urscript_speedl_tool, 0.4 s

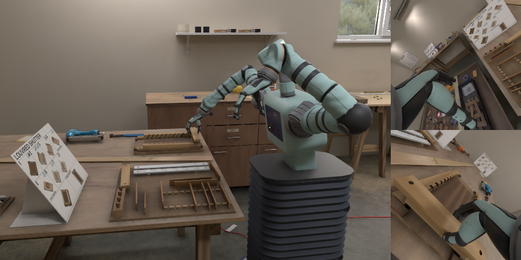R -9 567 1912, 3 100 -2, -99 3 -14, 31, tips 14 17 104, 20 61 105, 6 61 105. L 169 240 1016, 0 100 0, 89 0 46, 81, tips 13 10 103, 18 -89 104, 3 -90 105. Base. Camera 1441, 0 28 96, 100 0 0

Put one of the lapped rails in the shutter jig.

speedl(in_tool([-0.001, 0.000, 0.020, 0.12, 0.10, -0.04]), a=5) # right
rq_move(202) # right
set_thumb([-0.002, 0.000, 0.000]) # right
set_index([0.000, 0.000, 0.000]) # right
set_middle([0.000, 0.000, 0.000]) # right
speedl(in_tool([0.000, 0.000, 0.000, 0.00, 0.00, 0.00]), a=5) # left
rq_move(0) # left
set_thumb([0.000, 0.000, 0.000]) # left
set_index([0.000, 0.000, 0.000]) # left
set_middle([0.000, 0.000, 0.000]) # left
set_base([0.000, 0.000, 0.000])
